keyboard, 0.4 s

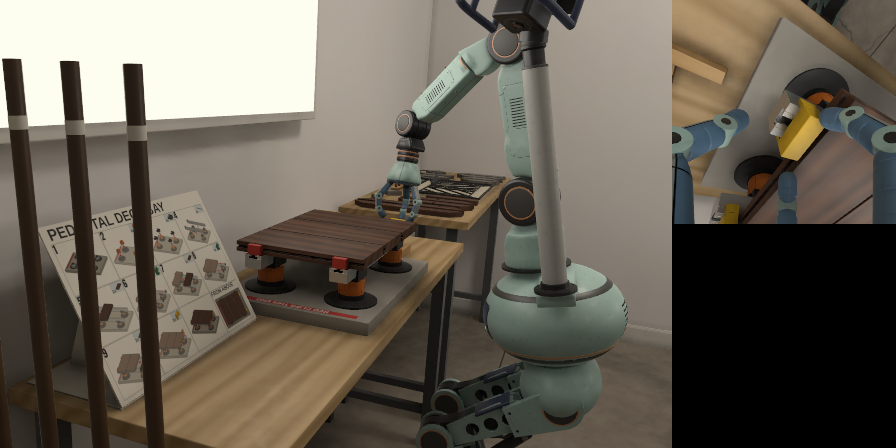R 187 345 1674, -12 98 -17, -36 -20 -91, 69, tips 0 -42 147, 38 21 146, -35 24 143. Base. Camera 499, 1 22 98, 100 -5 0

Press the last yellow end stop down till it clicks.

> d1 f1 w1 index 0 1 -1 middle -2 -2 2
